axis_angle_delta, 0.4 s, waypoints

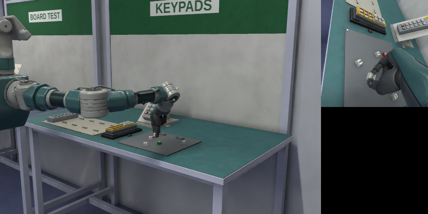R 459 -487 893, 2 3 -100, 50 86 3, 3, tips 15 34 124, 16 59 126, 7 44 64, -10 41 57, -21 41 51. Base. Camera -648 -1428 1300, 76 63 -20, 64 -77 0

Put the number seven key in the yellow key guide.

position: 1.9 10.6 1.6; rotation: 0.19 -0.15 -0.97 23.4; gripper: 0.0; thumb: 0.2 1.2 -0.4; index: 0.2 -1.2 -0.4; middle: 0.0 0.0 -0.1; ring: 0.0 0.2 -0.1; little: 0.0 0.1 0.0
base: 0.0 0.0 0.0
